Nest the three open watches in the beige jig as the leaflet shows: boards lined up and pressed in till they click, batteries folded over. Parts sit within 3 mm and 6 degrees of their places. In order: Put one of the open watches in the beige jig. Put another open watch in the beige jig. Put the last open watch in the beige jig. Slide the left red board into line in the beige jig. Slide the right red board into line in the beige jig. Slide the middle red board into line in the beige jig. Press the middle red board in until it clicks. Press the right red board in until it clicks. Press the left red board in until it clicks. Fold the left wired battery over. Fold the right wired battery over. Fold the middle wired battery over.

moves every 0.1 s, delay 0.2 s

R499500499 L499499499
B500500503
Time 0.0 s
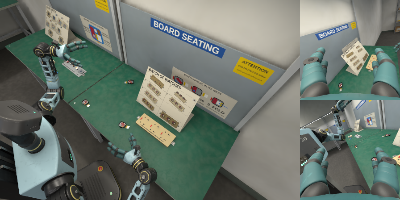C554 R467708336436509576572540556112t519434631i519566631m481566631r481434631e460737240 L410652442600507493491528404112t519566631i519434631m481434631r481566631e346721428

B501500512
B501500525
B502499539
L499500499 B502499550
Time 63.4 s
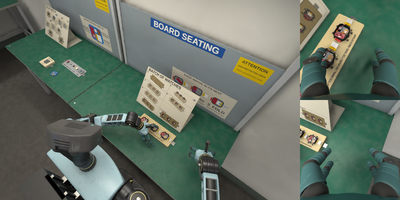C554 R575729329515582555597500474087t519448631i519552631m481552631r481448631e547687225 L509760368556582490479503402112t519566631i519434631m481432630r481566631e407742384

L499495501m500503501
L501487499m500503502
L512482489
L525481477m500501501e536498492
L538486466m500499499e547499485
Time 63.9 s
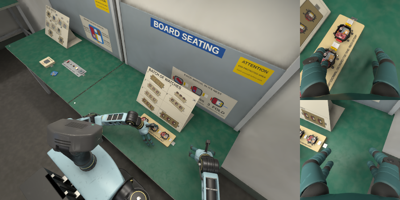C554 R575729330514582555597500474087t519448631i519552631m481552631r481448631e547688225 L510758368556582489479502402112t519566631i519434631m481435631r481566631e408742384

L543493462
L539502466
L528509475
L516513486
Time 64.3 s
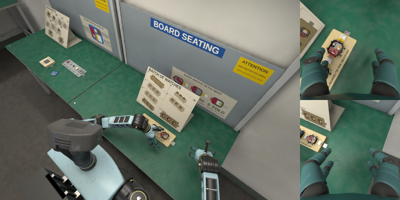C554 R575729329515582555597500474087t519448631i519552631m481552631r481448631e547687225 L521754358556582488479500402112t519566631i519434631m481435631r481566631e420741381

L506514493
L500513498
L499512500
L498508500
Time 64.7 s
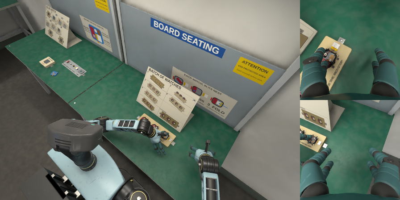C554 R575729330515582555597500474087t519448631i519552631m481552631r481448631e547687225 L527758354556582488479501402112t519566631i519434631m481434631r481566631e427741377

hold
Lm500501501
hold
L499504502m500502502
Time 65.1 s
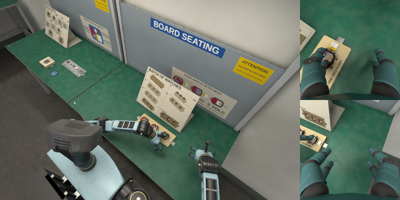C554 R575729329515582555597500474087t519448631i519552631m481552631r481448631e547687225 L527760353557582489479502402112t519566631i519434631m481432630r481566631e426741377

Lm500503502
L499502502
L499497502
L500493501m500503501
L500489500
L499488499e504499498
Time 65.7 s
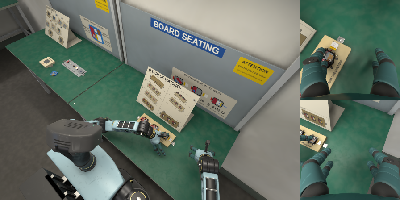C554 R575729329515582555597500474087t519448631i519552631m481552631r481448631e547687225 L527760353556582490479503402112t519566631i519434631m481433631r481566631e426741377

Lm500499499
hold
L499498500
hold
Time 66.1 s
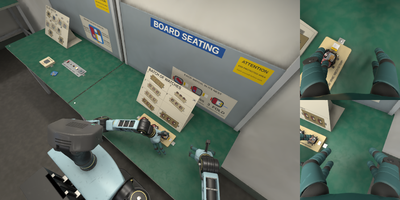C554 R575729330515582555597500474087t519448631i519552631m481552631r481448631e547687225 L527757353556582489479501402112t519566631i519434631m481436632r481566631e427741377

hold
L501494501500502501500t500494500i500507500m500506500r500494500
L505490502500505502500t500488500i500513500m500512500r500488500
L511491504501510505500t500489500i500512500m500512500r500488500
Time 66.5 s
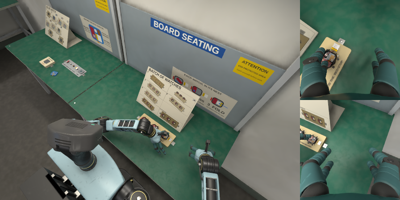C554 R575729330515582555597500474087t519448631i519552631m481552631r481448631e547687225 L527756353556582488479501402112t519566631i519434631m481434631r481566631e427741377

L517495506502515508500t500489500i500512500m500511500r500489500
L522499508503519510500t500489500i500512500m500511500r500489500
L524501509504521511500t500489497i500512495m500511496r500489496
L525502509505522510500t500490490i500512489m500511491r500489491
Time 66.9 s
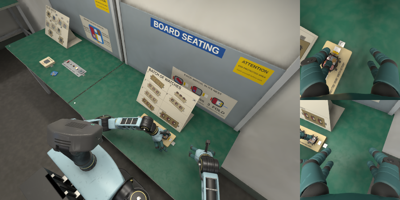C554 R575729330515582555597500474087t519448631i519552631m481552631r481448631e547687225 L530754354551585484471500404090t519553632i519447631m481447631r481553631e433737378

L524502508506522510500t500485483i500517482m500515484r500485484
L521503507506520509500t500486484i500514485m500515484r500485484
L518505506505518507500t500489488i500510488m500512487r500488487
L513508504504512505500t500491493i500508493m500508491r500491491
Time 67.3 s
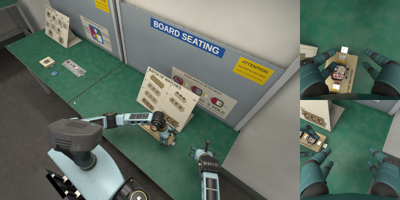C554 R575729330515582555597500474087t519448631i519552631m481552631r481448631e547687225 L538755357536591478449500414057t519537622i519464622m481462624r481538624e445726378

L507510503503508503500t500500499i500500499m500500499r500500499
L503510502t500498499i500504498m500504498r500496498
L500511501t500497499i500502498m500503498r500498498
L499513500t500497499m500502498r500498498
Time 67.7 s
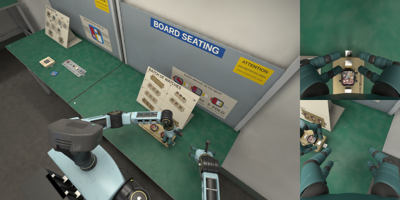C554 R575729330515582555597500474087t519448631i519552631m481552631r481448631e547687225 L543758359525594478436499423034t519525610i519475611m481474611r481526611e453718375

L498516500t500498499i500502499m500502499r500498499
L498517499r500498500
L498515500e499507494
L498510500m500501500
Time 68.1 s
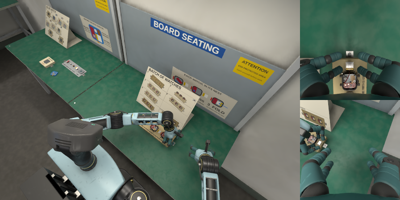C554 R575729330515582555597500474087t519448631i519552631m481552631r481448631e547687225 L543762359524595478435499424030t519522609i519477609m481476610r481524610e453719374

hold
hold
hold
hold
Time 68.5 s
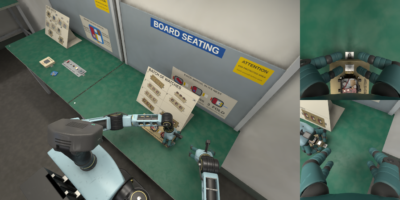C554 R575729330515582555597500474087t519448631i519552631m481552631r481448631e547687225 L543766359524595478435499424028t519522609i519478609m481477609r481522610e453721372

Lt500495500i500510500m500505499r500495499
hold
Lt500495500i500505500m500505500r500495500
Lt500495500i500503500m500505500r500495500
Lt500495500i500502500m500505500r500495500
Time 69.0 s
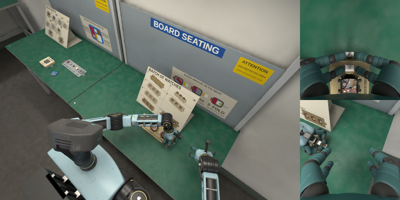C554 R575729330515582555597500474087t519448631i519552631m481552631r481448631e547687225 L543766359524595478435500424016t519518609i519485609m481481609r481518609e453721372

Lt500499500i500501500m500501500r500499500
Lt500498499i500504498m500503498r500496498
Lt500499500i500501500m500501500r500499500
L499499500499500498500t500498499i500503499m500503499r500497499
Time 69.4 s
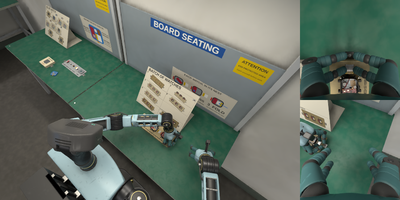C554 R575729330515582555597500474087t519448631i519552631m481552631r481448631e547687225 L543766359524595478435500424009t519513609i519488608m481486608r481513608e453721372

L499498500497500496500t500496498i500505497m500505497r500495497
L499496501494499493500t500500501i500499501m500501501r500500501
L498495501491499489500t500501501
L498493501488498485500
L498492502486498483500r500499500
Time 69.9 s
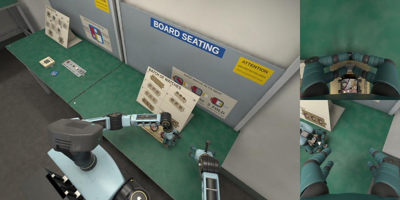C554 R575729330515582555597500474087t519448631i519552631m481552631r481448631e547687225 L543766359529592475435500424005t519511608i519490608m481487609r481513609e452722373

L497492503484498481500
L497492503484499481500
L496492504484499480500
L496492504484499480500
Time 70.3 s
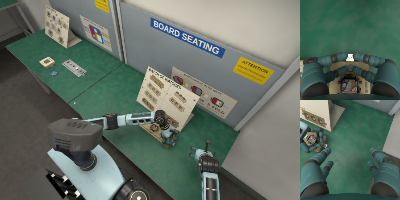C554 R575729330514582555597500474087t519448631i519552631m481552631r481448631e547687225 L544763359545581463436500423008t519512609i519488609m481487609r481513609e444729376

L495492504484499481500
L495493503485499481500m500501499e479522490
L495494503487499483500
L496496503490499487500
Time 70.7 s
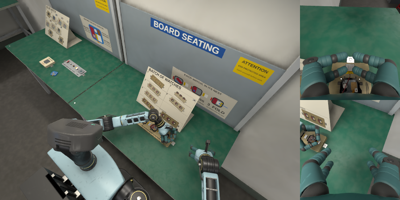C554 R575729330514582555597501474087t519448631i519552631m481552631r481448631e547687225 L543760360560563451437500422008t519512609i519488609m481487610r481513609e435736377

L497497502493499491500
Lr500499499
hold
hold
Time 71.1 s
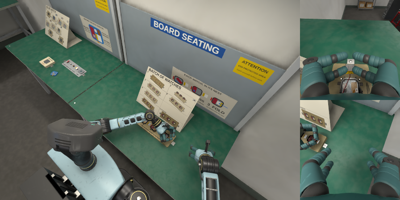C554 R575729330515582555597500474087t519448631i519552631m481552631r481448631e547687225 L542759360568548445438500422008t519512609i519488609m481487609r481513609e430741374

Lr500498499
hold
Lt500506500i500494500m500495499r500504499
Lt500510500i500490500m500490499r500510499
hold
Lm500495500r500506500
